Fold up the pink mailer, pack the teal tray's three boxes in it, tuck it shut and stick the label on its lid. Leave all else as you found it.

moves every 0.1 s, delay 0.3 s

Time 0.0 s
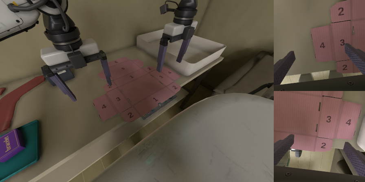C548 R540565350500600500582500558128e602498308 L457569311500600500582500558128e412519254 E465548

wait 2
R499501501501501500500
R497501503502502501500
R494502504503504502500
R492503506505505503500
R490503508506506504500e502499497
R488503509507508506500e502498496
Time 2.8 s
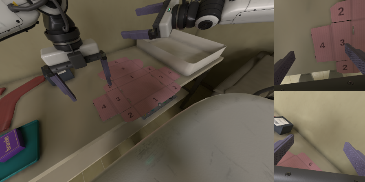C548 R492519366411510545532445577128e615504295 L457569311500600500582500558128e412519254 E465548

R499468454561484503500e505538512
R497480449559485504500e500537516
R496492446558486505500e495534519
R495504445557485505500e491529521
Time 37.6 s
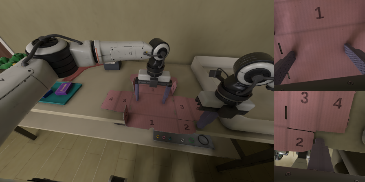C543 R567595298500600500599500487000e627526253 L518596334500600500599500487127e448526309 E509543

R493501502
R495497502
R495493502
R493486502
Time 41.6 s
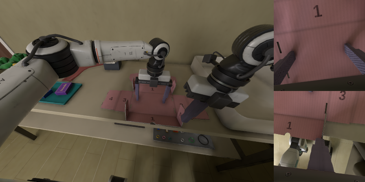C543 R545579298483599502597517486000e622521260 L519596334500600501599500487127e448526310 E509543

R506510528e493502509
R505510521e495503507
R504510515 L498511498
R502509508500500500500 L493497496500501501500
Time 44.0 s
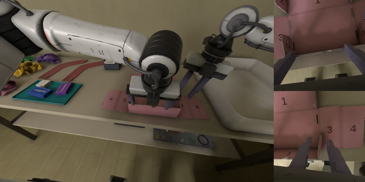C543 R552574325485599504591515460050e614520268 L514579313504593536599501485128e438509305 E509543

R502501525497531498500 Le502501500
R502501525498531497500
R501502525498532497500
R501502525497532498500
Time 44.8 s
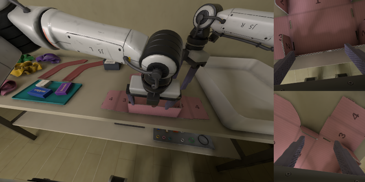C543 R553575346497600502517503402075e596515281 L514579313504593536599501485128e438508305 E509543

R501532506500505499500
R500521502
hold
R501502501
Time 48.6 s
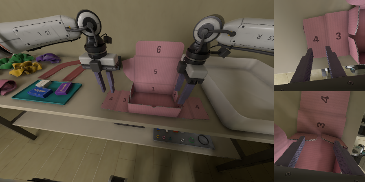C543 R549580327500600501488501401074e604513275 L462581335501600500599499488012e397522295 E509543

L495513504
hold
L501500501
hold
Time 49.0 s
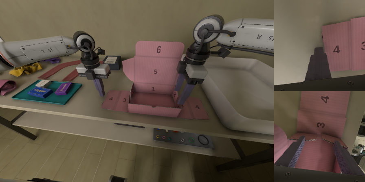C543 R549580327500600501488501401074e604513275 L453593341500600499599500488000e394527294 E509543

L501503501
L501508502
L502510502
L503507501
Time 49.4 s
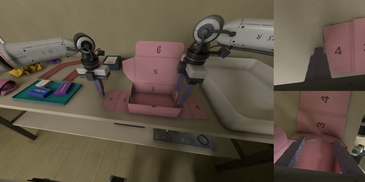C543 R549580327500600501488501401074e604513275 L453594341500600500599500488000e394527294 E509543

L505504500
L507502500
L506499500
L505495500
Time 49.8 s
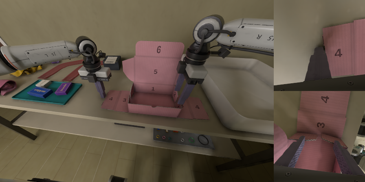C543 R549580327500600501488501401074e604513275 L453596341500600500599500488000e395528295 E509543

L506489500
L509482500
R500512500 L514478499500501496500
L520476498499501490500
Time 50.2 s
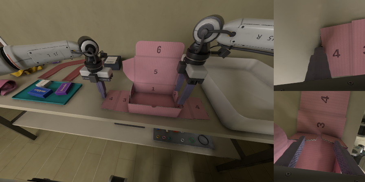C543 R549580327501600501488501401074e604513275 L455596341499600500599501489000e396528295 E509543

L525485498498500483500
L529499497497500477500
L526514497496501475500
L517523498496501475500e478525484
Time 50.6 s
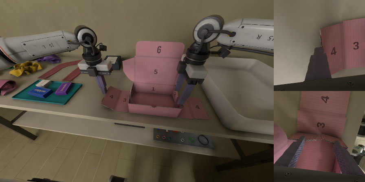C543 R550580327501600501488501401074e604513275 L459585341507600499599493489000e395526295 E509543

L512513499497500475500e478521482
L514491500497499474500e481515483
L517478500497499477535
L518478499498500484500
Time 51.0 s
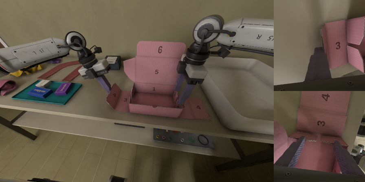C543 R549580327500600501489501401074e604513275 L468590339538592495592462489000e389533290 E509543

L522485499499500491540
L528492498500500495540
L535497497500500498540
L539500496499500500531
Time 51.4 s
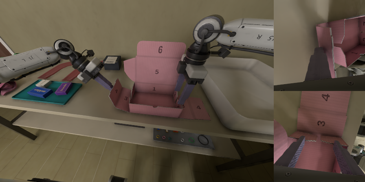C543 R549580327500600501489501401073e604513275 L474583339566575492574434491000e383538285 E509543

L538501496500500502500
Re501505501 L532503497501500505500e520490517
L523506498501500513495
L513509499502500524500
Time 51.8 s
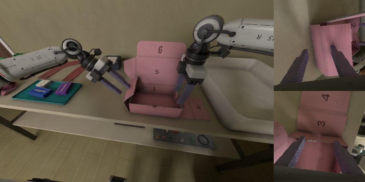C543 R549580327500600501488501401074e604513275 L488580337570571492571430491060e388539290 E509543

L504515500503500530487
L499520501504500533500
L496522502504500532479
L495521502504500529500
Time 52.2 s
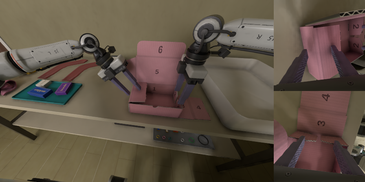C543 R549580327500600501488501401074e604513275 L498581336555583493583445490060e399532298 E509543

L495517502503500521494
L495512502502500512500
L495508502501500506482
L497504502
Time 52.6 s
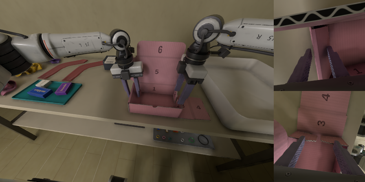C543 R549580327500600501488501401074e604513275 L497590336512599498599488488040e420522306 E509543

L493503502500499502490
L491503503500499502490
L490502503500499502490
L491501503500500503490
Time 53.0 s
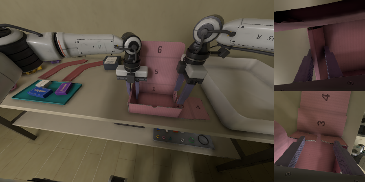C543 R549580327500600501489501401074e604513275 L496592336502600500599498488025e425521307 E509543

L493500502500500503490
L495500502500499502491
L496499502500499502493
L498499502500500502494
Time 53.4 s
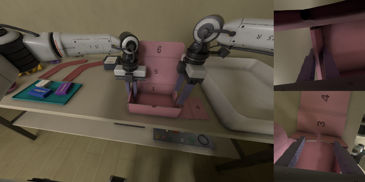C543 R549580327500600501488501401073e604513275 L494592336502600500599498488016e424521307 E509543

L499500502500500501495e501495499
L499500502500500500495
hold
hold
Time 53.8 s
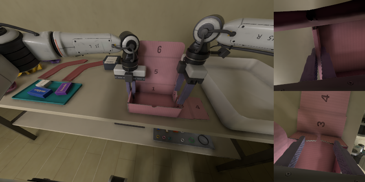C543 R549580327500600501488501401073e604513275 L494592336500600500599500488009e424520307 E509543

L500505502500500500504
L501509503
L501513503
L501515503
L500516502499500500504
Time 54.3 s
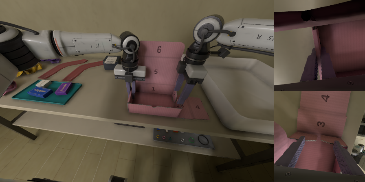C543 R549580327500600501488501401074e604513275 L494592336500600500599500488009e425520307 E509543

L500516502
hold
hold
hold
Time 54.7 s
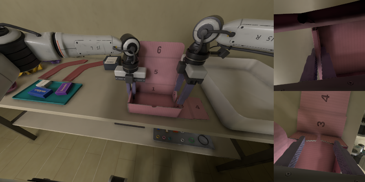C543 R549580327500600501488501401073e604513275 L494594337500600501599500488010e425521307 E509543

R506493499499495500460
R510476498499488500460
R518476497500478500460
R526489495500469499460
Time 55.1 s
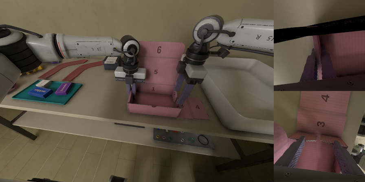C543 R549580327500600501490501401074e604513275 L494595337500600501599500488010e425521307 E509543

R530499495500466500460
R530503496500466500460e518505485
R531507497499465499471
R531511498499465499500
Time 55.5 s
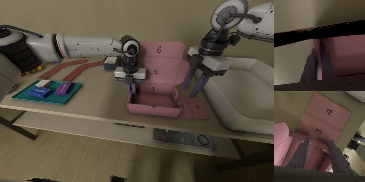C543 R558572324500600501527501404035e609512271 L493595337500600501599500488009e425521307 E509543

R533518500500466500500
R534523503500465500500
R534526504500465500500
R532527504500467499500
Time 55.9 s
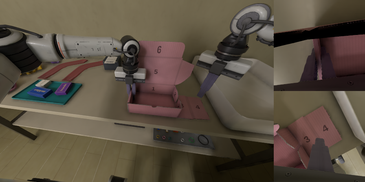C543 R572575323500600500572500431000e616516264 L494595337500600501599500488009e425521307 E509543

R525530503500473499500
R517530503500481500500
R509519502500490500500e502504498
R503507501
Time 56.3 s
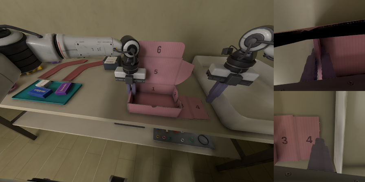C543 R588589324500600500598500479000e624526258 L494595337500600501599500488009e425521307 E509543

hold
hold
R499506501
R499510502
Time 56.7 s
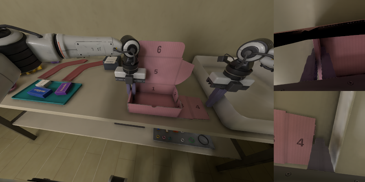C543 R590593325500600500599500488000e624527258 L494595337500600501599500488009e425521307 E509543

R498509502
R496505501
R494502501
R493501502
